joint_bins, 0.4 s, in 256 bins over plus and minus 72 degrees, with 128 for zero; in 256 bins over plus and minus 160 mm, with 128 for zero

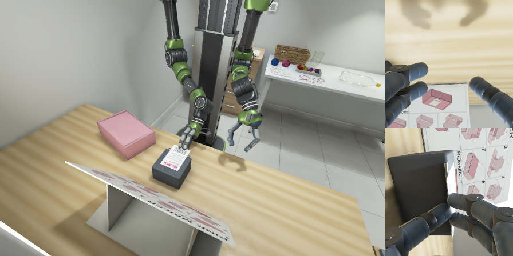R joints -53 12 64 -43 -54 71, 561 131 76, 99 1 -11, 11 1 99, 0, tips 0 -6 143, 12 7 145, -12 7 145. L joints 13 -16 118 -34 -59 -93, 484 346 127, 55 -3 -83, 15 99 6, 45, tips 0 31 145, 12 -30 147, -12 -30 147. Torso joints 656. Base. Camera 1031 346 619, -72 -28 -64, -41 91 7

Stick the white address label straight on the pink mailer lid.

130 127 137 132 123 120 0 128 129 127 128 127 128 128 127 127 128 128 128 128 128 128 91 128 128 128 128 128 128 128 128 128 128 128 128 128
